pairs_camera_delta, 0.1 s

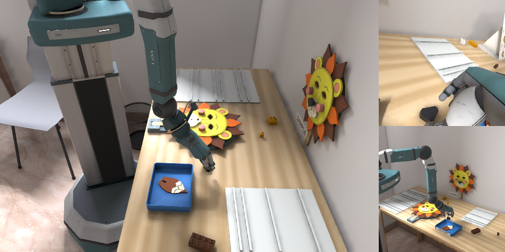R 56 121 907, 28 62 73, 53 53 -66, 28, tips 15 17 124, 15 76 126, 6 43 74. Base. Camera 695, 0 -78 -62

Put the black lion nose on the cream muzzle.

position x=+1 y=+5 z=+4 rotation rx=-0.2 ry=-0.7 rz=+0.0 grip=-1 thumb thumb_x=+0 thumb_y=+0 thumb_z=+0 index index_x=+1 index_y=+0 index_z=+0 middle middle_x=+0 middle_y=+0 middle_z=+1 | base forward=+0 left=+0 turn_left=+0.0
